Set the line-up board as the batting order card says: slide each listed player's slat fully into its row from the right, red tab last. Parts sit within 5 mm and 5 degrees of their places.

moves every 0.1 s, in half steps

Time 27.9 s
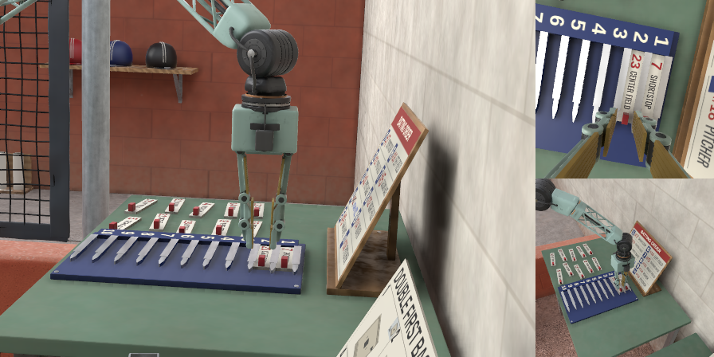C510 R502599643501600500600499502030e416456697

R482486549499460501500
R478496562500450500500
R474500572501442501500
R471498577501438501500
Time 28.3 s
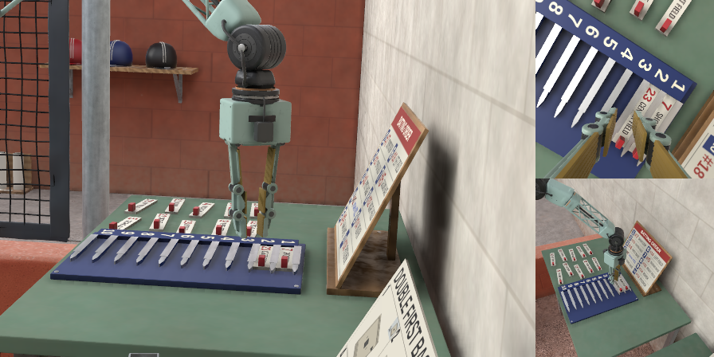C510 R497598657501600500591499541030e413446704

R471498577501436501500
R470500579501436501500
R471500580502436504500
R470500579502436504500
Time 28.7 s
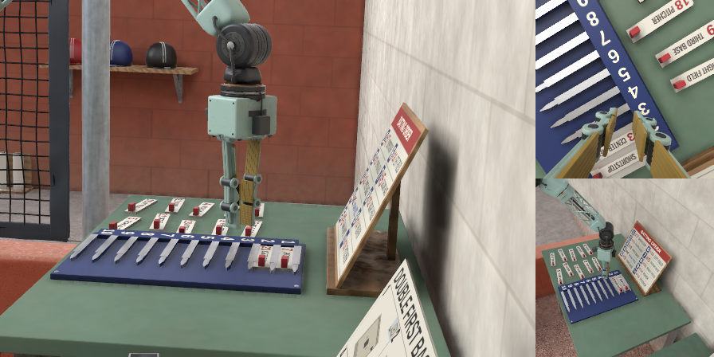C510 R491598672501600499566500575030e411436714

R471498577503438503500
R471498577503438503500
R471500577501436501500
R470500579501436501500
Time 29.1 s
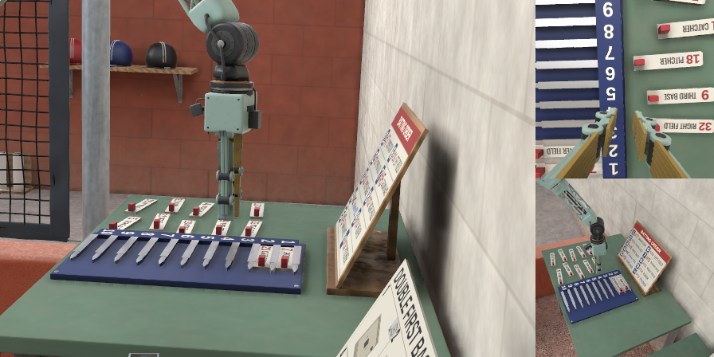C510 R484598692501600499516501599030e409428723

R470498579503438503500
R473500579502438504500
R471502577503436503500
R471500577503436503500
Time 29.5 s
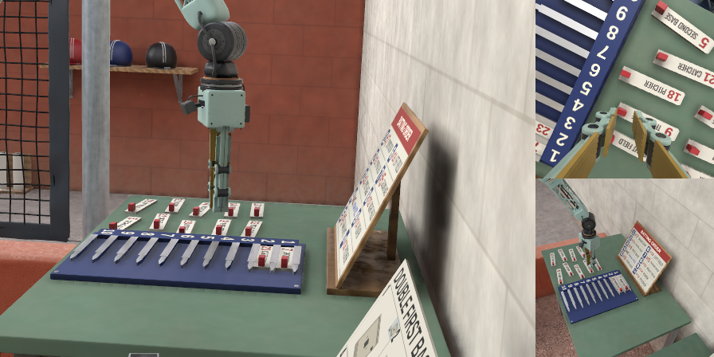C510 R477598709501600499468501595030e407422733

R471500577503438503500
R471500580501436501500
R471498577501436501500
R470498576503438503500
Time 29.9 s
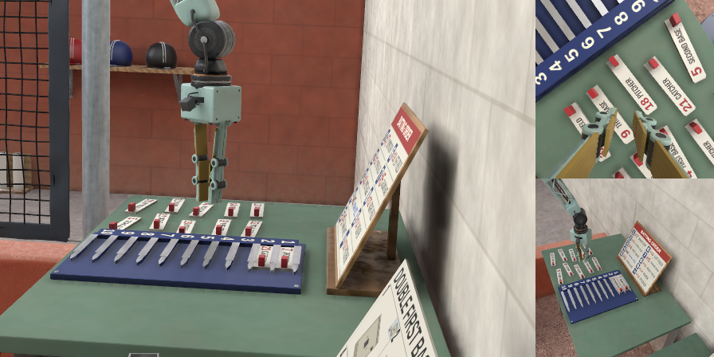C510 R472598724501600499432502573030e405417743

R471500577503438503500
R471500577501438501500
R475504570501444501500
R478510559503452503500
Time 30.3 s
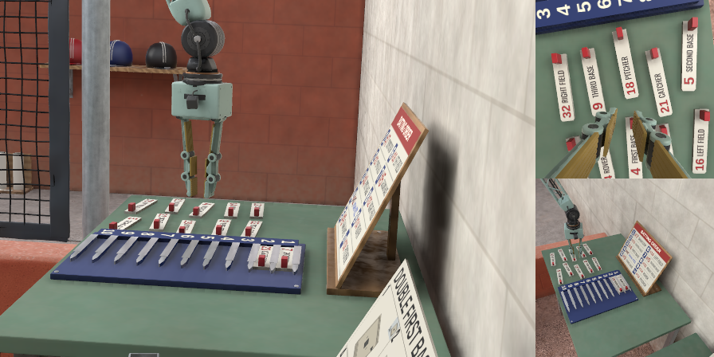C510 R465598742501600499405501530030e404413753

R483514544503464503500
R488518530503476503500
R495516514503488500500
R500512503
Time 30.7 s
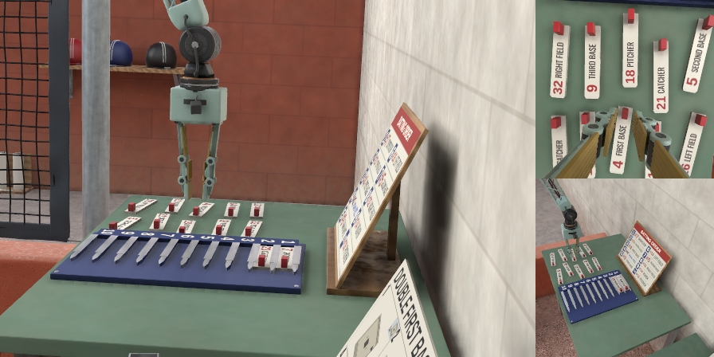C510 R463602747501600499401501514030e406414757

R499506499
R500504500501500501500
R500500500
hold
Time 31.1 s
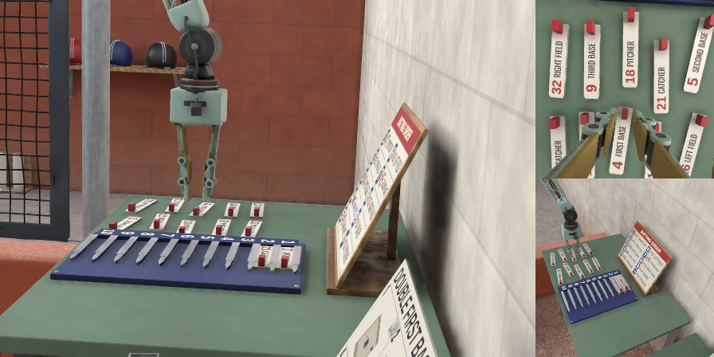C510 R463602747500600500401500514030e406414756

R500502500
R500512500
R500524500
R500528500
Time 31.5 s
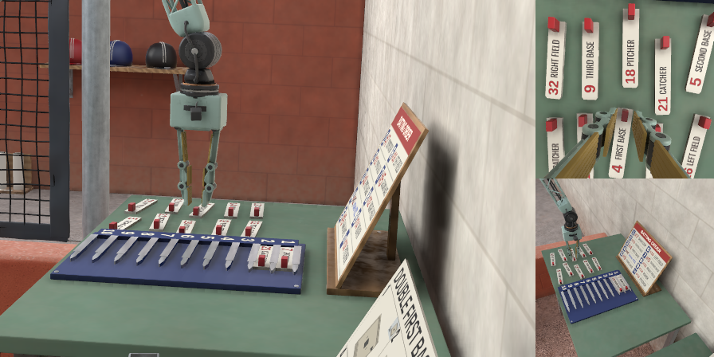C510 R463606747500600500401500514030e408416756

R500524500
R500518500
R500514500500500500470
R500508500
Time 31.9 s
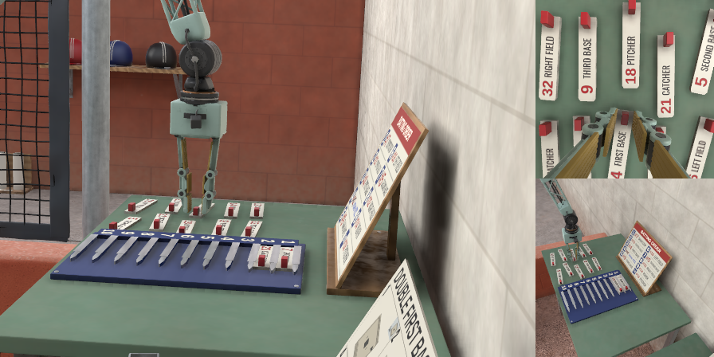C510 R463609747500600500401500514030e411419755

hold
R500500500
hold
hold
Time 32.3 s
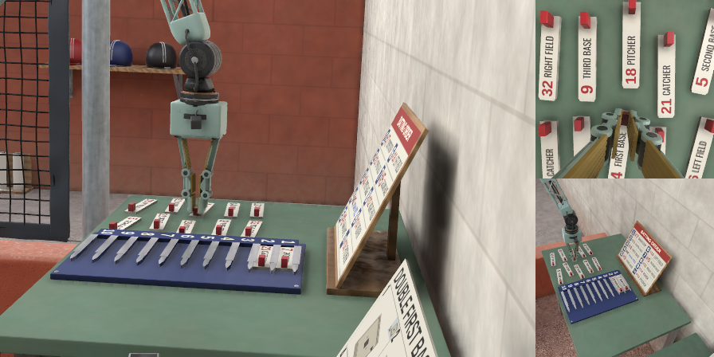C510 R463610747500600500401500514011e411419755

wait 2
R500490500
R500478500
R500464497
R501456493
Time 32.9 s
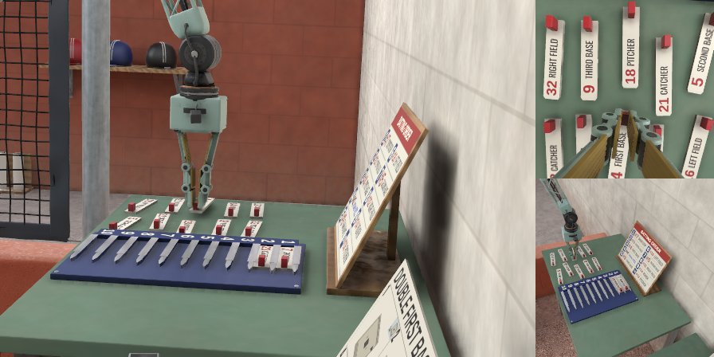C510 R463605747500600500401500514011e408416756

R505452474
R508458453
R513474427
R518484410
